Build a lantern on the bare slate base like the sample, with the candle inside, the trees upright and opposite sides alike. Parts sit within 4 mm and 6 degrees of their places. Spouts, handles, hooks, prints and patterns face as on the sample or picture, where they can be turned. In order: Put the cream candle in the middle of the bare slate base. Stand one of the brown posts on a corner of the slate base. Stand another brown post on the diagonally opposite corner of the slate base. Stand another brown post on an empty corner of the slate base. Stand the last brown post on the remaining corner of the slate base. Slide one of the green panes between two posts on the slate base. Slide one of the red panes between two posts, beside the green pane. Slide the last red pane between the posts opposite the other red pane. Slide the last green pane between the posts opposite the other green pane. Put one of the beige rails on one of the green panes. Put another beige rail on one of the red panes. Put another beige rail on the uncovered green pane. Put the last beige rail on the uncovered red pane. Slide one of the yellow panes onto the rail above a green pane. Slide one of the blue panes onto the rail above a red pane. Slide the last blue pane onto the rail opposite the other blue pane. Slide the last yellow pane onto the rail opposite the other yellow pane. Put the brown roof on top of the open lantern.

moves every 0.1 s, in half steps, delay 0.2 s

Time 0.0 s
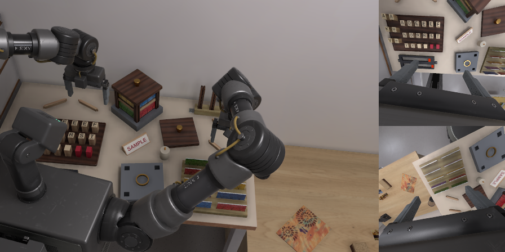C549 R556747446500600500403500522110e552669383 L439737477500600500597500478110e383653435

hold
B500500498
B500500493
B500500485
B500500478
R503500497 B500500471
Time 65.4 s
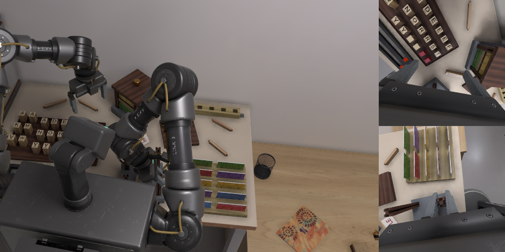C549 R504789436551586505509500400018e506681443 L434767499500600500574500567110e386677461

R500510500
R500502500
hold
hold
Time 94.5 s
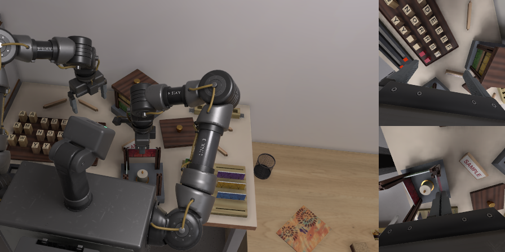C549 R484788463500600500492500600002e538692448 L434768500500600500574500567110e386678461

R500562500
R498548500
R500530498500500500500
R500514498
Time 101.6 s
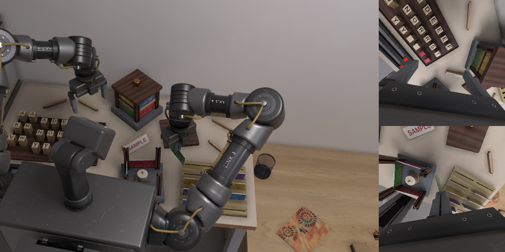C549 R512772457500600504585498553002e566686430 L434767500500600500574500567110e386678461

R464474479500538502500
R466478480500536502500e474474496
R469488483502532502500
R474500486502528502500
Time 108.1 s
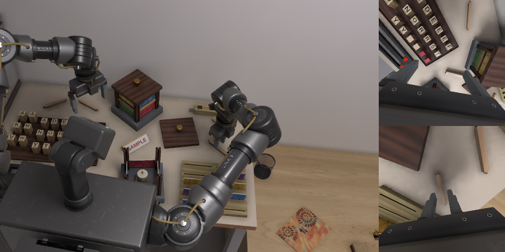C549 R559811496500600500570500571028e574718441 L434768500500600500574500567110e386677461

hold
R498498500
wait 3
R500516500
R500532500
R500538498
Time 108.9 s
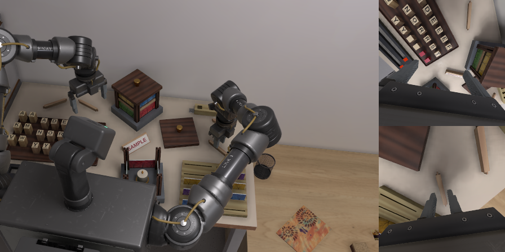C549 R558811497500600500570500571028e574718441 L434767500500600500574500567110e386677461

R500532500
R498520500
hold
hold
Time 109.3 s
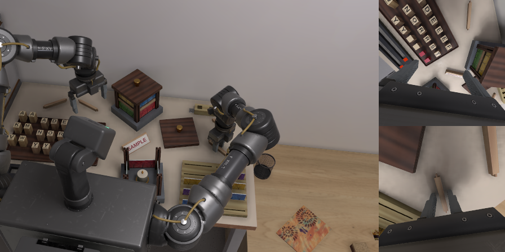C549 R558818496500600500570500571028e573722442 L434768500500600500574500567110e385677461

R500498498500500500472
hold
hold
R500500500
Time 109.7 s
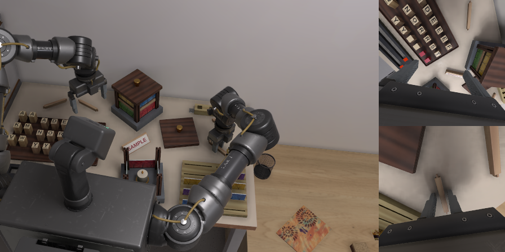C549 R558818496500600500570500571015e574722442 L434767500500600500574500567110e385677461

hold
hold
R498498500
R493482494500502500500
R482462488500506500500
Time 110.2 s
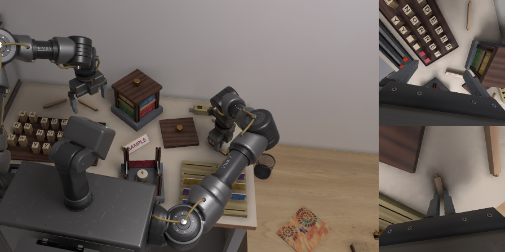C549 R558818496500600500570500571011e573722442 L434768500500600500574500567110e385677461

R462452471502512500500
R441450454502520500500
R427448442502524500500
R422446439500526500500
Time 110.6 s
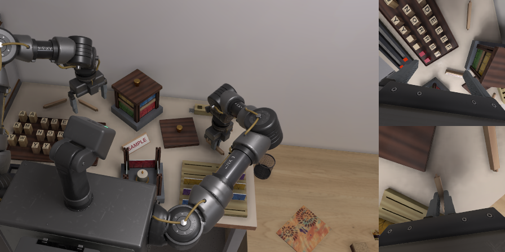C549 R551809491500600502576499565011e576717439 L434768500500600500574500567110e386677461

R418446436500528500500e496460489
R418444438502528502500e490456491
R418444436502528502500e479442493
R418446436500528502500e472442498
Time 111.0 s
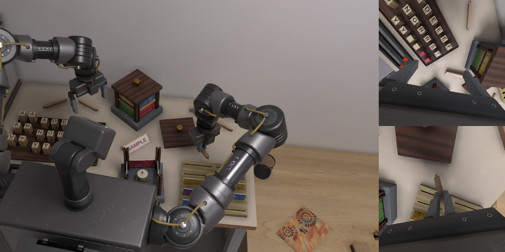C549 R535798478500600503587498550011e576709436 L434768500500600500574500567110e386678461

R418446436500528502500e467448501
R418446438502528502500e463452502
R418444436502528502500
R418446436500528502500
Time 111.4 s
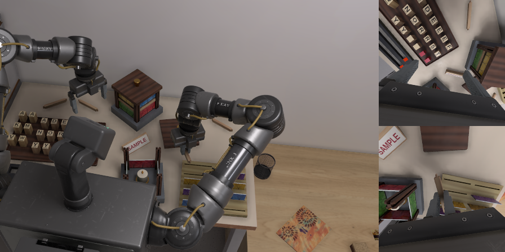C549 R519787465500600505595498531011e570698435 L434768500500600500574500567110e386678461

R421450441500526502500
R430458447500524502500
R449482462500518502500
R468506476500510502500
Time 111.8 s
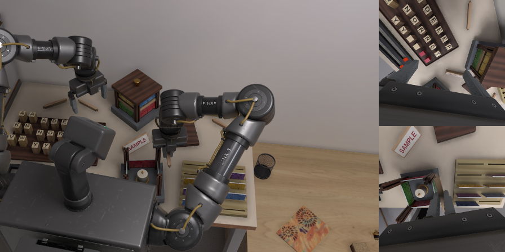C549 R503777453500600506599499513011e560688436 L434767499500600500574500567110e386678461

R486512491500504502500
hold
hold
hold
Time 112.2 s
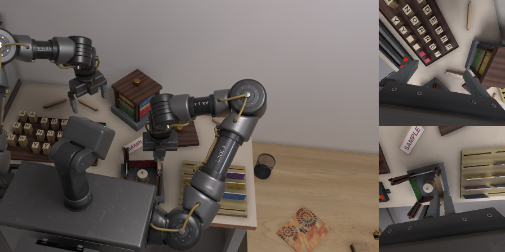C549 R499778450500600506600500508011e557688438 L434768500500600500574500567110e386678461

hold
R500506500
R502514500
R502516498
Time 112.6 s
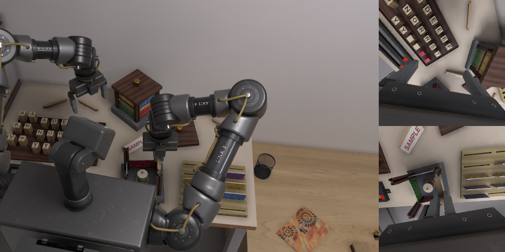C549 R499778450499600506600500509011e557688438 L434767499500600500574500567110e386677461

R501512496
R499514496496500499500
R498520498492500498500
R500534502492500500500
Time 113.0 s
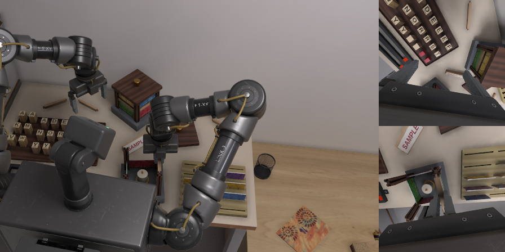C549 R499781450500600505600500509011e557690440 L434767500500600500574500567110e385677461

R500546502492500500500e493530521
R500556500
R500556500
R500546500
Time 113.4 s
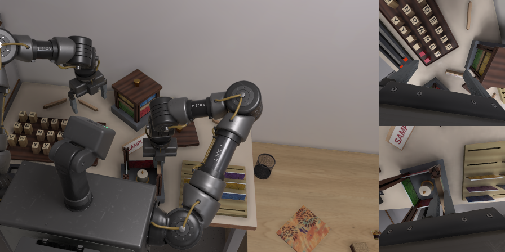C549 R499790450500600499600500508011e555696444 L434768500500600500574500567110e385678461

R500530500
R500516498
hold
hold
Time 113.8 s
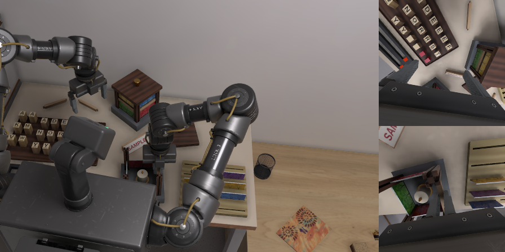C549 R499797450500600500600500508011e555702447 L434767500500600500574500567110e385678461

R500502500500500500517
hold
hold
hold
R500496500
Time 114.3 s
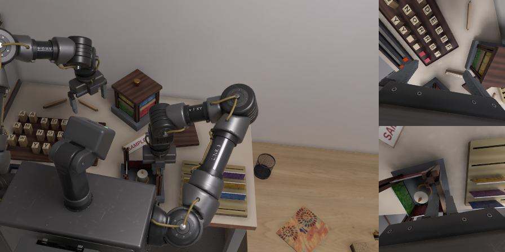C549 R499797450500600500600500508028e555702447 L434768500500600500574500567110e386678461

R500478500
R500454500
R505428505500498500500
R513412513502494500500
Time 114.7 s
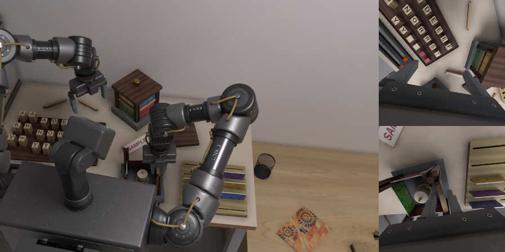C549 R499795450500600500600500508028e555699445 L434768500500600500574500567110e386678461

R533418536503488505500e541452448
R550440559505480507500
R565476576506476508500
R571510584506474508500
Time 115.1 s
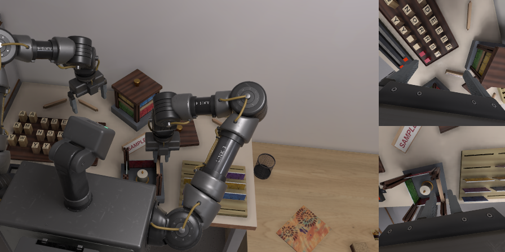C549 R503778455498600502599502515028e563690436 L434767499500600500574500567110e385677461

R573530586506472508500
R571538584509472506500
R569540584511472507500e532538495
R570540582511472507500e523534497
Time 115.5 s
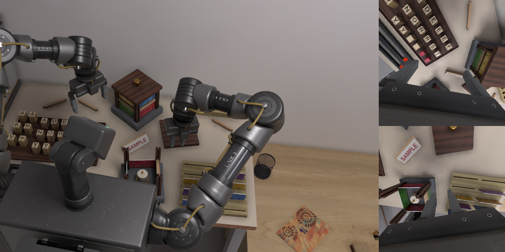C549 R518780472491600504594507533028e573698433 L434768500500600500574500567110e385677461

R572540582511472507500
R571540584511472505500
R569540585513474505500
R569540585513474505500
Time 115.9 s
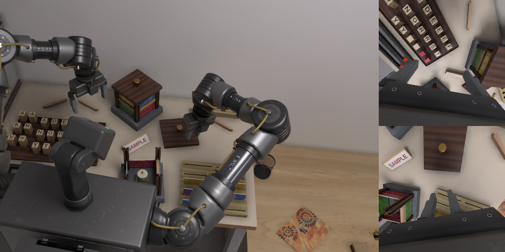C549 R532788489485598509585508552028e577705434 L434767499500600500574500567110e385678461

R571542584513474505500
R569540584513472505500
R569540585514472503500
R569540585514474503500
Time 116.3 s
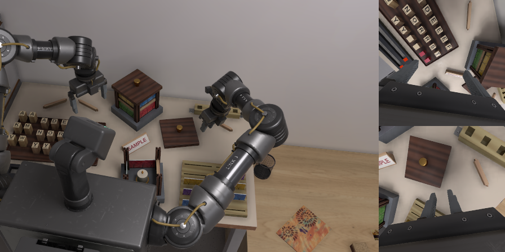C549 R547796506479597513574507567028e575713439 L434767500500600500574500567110e385678461

R562538580514476503500
R554538570514480503500
R536538547510486502500
R517536524506492499500
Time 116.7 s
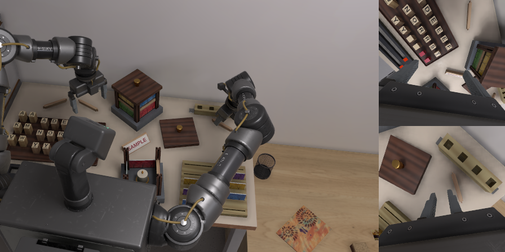C549 R561804523473595517560503580028e564725449 L434768500500600500574500567110e386678461

R504524511502496498500
hold
hold
hold
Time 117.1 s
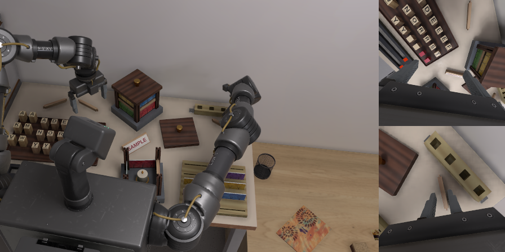C549 R564810528472594519555500583028e560731452 L434767500500600500574500567110e386678461

hold
R500516500
R500532500
R500540500
